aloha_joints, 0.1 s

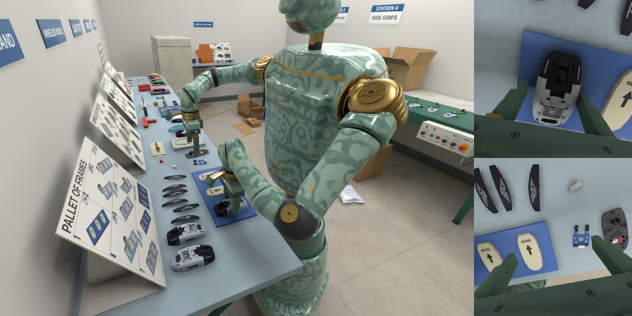R joints 69 65 -75 125 109 -107 92, 379 -284 132, 0 0 -100, 0 -100 0, 110. L joints 53 16 -81 110 92 -123 -50, 326 13 32, 1 0 -100, 0 -100 0, 71. Torso joints 341. Base. Camera 564 584 583, -35 -79 -51, -92 40 2
[0.933, 0.274, -1.414, 1.922, 1.603, -2.155, -0.868, 0.65, 1.208, 1.143, -1.300, 2.182, 1.911, -1.873, 1.613, 1.00, 0.341, 0.000, 0.000, 0.000]

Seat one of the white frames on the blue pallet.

[0.933, 0.274, -1.415, 1.922, 1.603, -2.155, -0.867, 0.48, 1.208, 1.143, -1.300, 2.182, 1.911, -1.873, 1.613, 1.00, 0.341, 0.000, 0.000, 0.000]
